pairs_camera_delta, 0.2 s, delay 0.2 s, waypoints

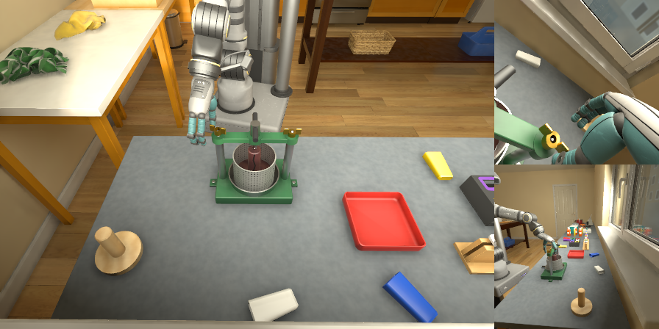R -89 -70 569, 0 67 74, -31 71 -64, 48, tips 13 7 104, 18 67 105, 3 68 105. Base. Camera 576, 0 -67 -74

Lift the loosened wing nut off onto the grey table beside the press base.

position x=+26 y=-11 z=+12 rotation rx=+0.0 ry=-0.1 rz=+0.0 grip=-2 thumb thumb_x=-1 thumb_y=+4 thumb_z=+0 index index_x=+0 index_y=+0 index_z=+0 middle middle_x=+0 middle_y=+0 middle_z=+0 | base forward=+0 left=+0 turn_left=+0.0
